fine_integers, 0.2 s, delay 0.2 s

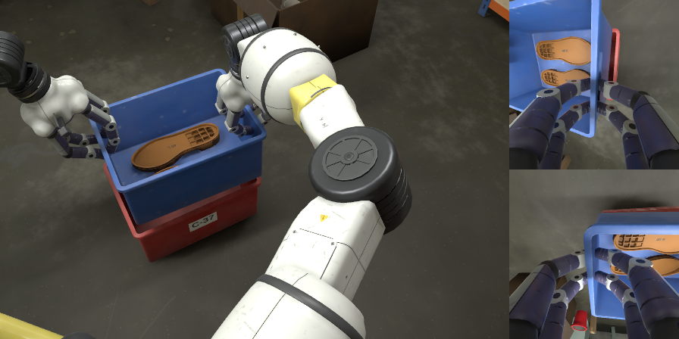R 1025 -136 376, 22 9 -97, -70 71 -9, 0, tips 30 -10 233, 29 12 233, -29 11 233, -29 -11 235. L 817 194 387, 24 -27 -93, -68 64 -36, 0, tips 29 12 234, 29 -12 234, -29 -12 235, -29 11 233. Camera 184 -454 1340, 57 20 -80, 32 -95 -1
102488,-13634,37573,-11141,26748,-19,0,2950,-1006,23328,2948,1225,23327,-2948,1149,23319,-2948,-1070,23500,81718,19367,38748,-11661,27425,-5244,0,2941,1200,23386,2948,-1172,23432,-2948,-1214,23452,-2948,1061,23312

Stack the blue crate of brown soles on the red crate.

102264,-12203,34460,-11163,26508,-16,0,2951,590,22530,2948,-1381,22126,-2948,-1255,22219,-2948,2528,21400,81430,20797,35595,-11607,27402,-5247,0,2941,-605,22568,2948,1921,21734,-2948,1987,21657,-2948,-1545,22110
